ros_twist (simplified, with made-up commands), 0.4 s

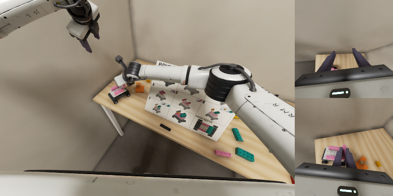R 617 186 111, 53 47 -71, 67 -75 0, 14. L 654 291 331, 57 33 -75, 81 -36 46, 71. Base. Head 2 51. Camera 146 3 537, 63 2 -78, 4 -100 0

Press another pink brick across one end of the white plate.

right_twist: {linear: {x: -0.001, y: 0.000, z: -0.047}, angular: {x: 0.00, y: 0.00, z: 0.00}}
right_gripper: {position: 0.000}
left_twist: {linear: {x: 0.000, y: 0.000, z: 0.000}, angular: {x: 0.00, y: 0.00, z: 0.00}}
left_gripper: {position: 0.072}
cmd_vel: {linear: {x: 0.000, y: 0.000}, angular: {z: 0.000}}
head: {pan: 0.00, tilt: 0.00}
